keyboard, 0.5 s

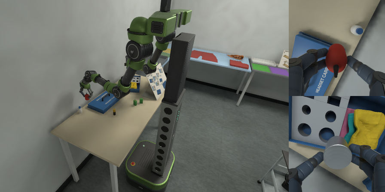R -146 860 1752, 1 100 -1, 32 -1 -95, 45, tips 0 -31 145, 12 30 146, -12 31 147. L -479 843 1207, 0 100 -1, -99 1 17, 32, tips 0 25 145, 12 -24 147, -12 -23 146. Base. Camera 1014, 3 56 83, 100 -6 0

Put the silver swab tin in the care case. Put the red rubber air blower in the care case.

R> d2 f40 w25 q1 x15 L> d13 w26 e1 x15
